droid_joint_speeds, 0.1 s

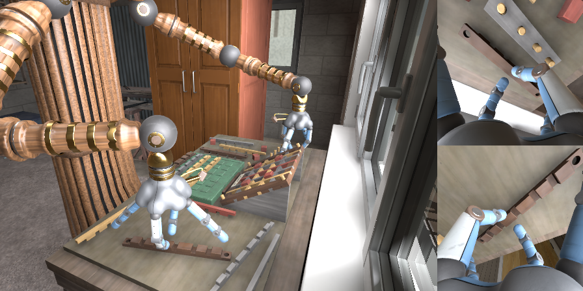R joints 85 51 -102 106 49 -90 106, 542 -434 59, 0 0 -100, 16 -99 0, 28, tips 0 -24 179, 146 0 158, 0 24 179, -146 0 158. L joints 34 63 -89 61 66 -77 12, 808 262 65, 0 0 -100, -95 30 0, 16, tips 0 18 179, 146 0 158, 0 -18 178, -146 0 158. Torso joints 458. Base. Camera 845 -893 531, -31 87 -38, 94 33 -1

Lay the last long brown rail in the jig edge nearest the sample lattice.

[0.01, -0.05, -0.05, -0.07, -0.06, 0.07, -0.04, 0.85, 0.000, 0.000, 0.000, 0.000, 0.000, 0.000, 0.000, 0.000, 0.000, 0.000, 0.000, 0.000, 0.00, 0.00, 0.00, 0.01, 0.00, 0.00, 0.00, 0.92, 0.000, 0.000, 0.000, 0.000, 0.000, 0.000, 0.000, 0.000, 0.000, 0.000, 0.000, 0.000, 0.000, 0.000, 0.000, 0.00]
